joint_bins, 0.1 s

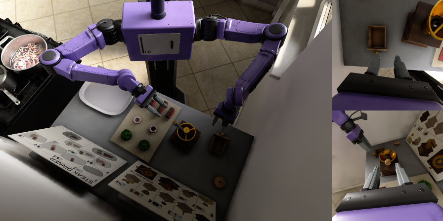R joints 97 56 84 135 -118 -40 -122, 456 1 199, 52 72 -46, 81 -59 0, 44. L joints 126 67 53 114 76 79 -15, 505 275 114, 23 -14 -96, -57 -82 -2, 38. Torso joints 790. Base. Camera 836 21 1074, -40 0 -92, 3 100 -1

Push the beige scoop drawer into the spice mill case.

128 128 128 128 128 128 128 120 126 133 126 129 125 123 131 104 128 128 128 128
